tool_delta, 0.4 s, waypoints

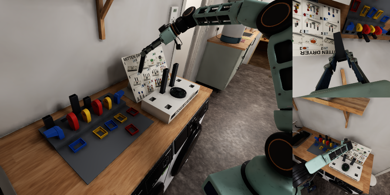R 17 272 816, -72 68 15, -19 1 -98, 33. Base. Camera 604, 5 58 81, 100 -9 0

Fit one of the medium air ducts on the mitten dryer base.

R594390449518506519467 B500500500
